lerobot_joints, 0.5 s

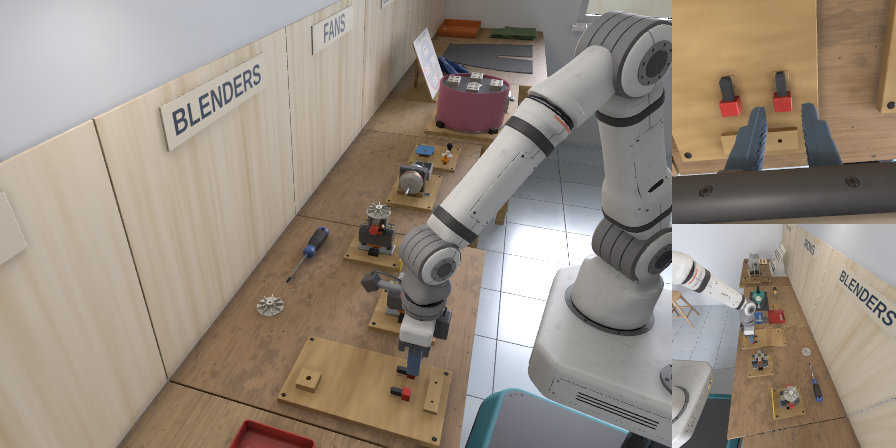R joints -52 22 117 0 41 42, 342 358 53, 0 -1 -100, 18 -98 1, 28. Torso joints 386. Camera 185 915 695, 41 -73 -55, -87 -49 0
{"j1.pos": -51.9, "j2.pos": 22.2, "j3.pos": 117.1, "j4.pos": -0.5, "j5.pos": 41.0, "j6.pos": 41.9, "grip.pos": 25, "t1.pos": 385.8}

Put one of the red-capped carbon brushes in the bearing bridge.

{"j1.pos": -51.9, "j2.pos": 24.2, "j3.pos": 117.8, "j4.pos": -0.3, "j5.pos": 38.1, "j6.pos": 41.6, "grip.pos": 25, "t1.pos": 385.8}
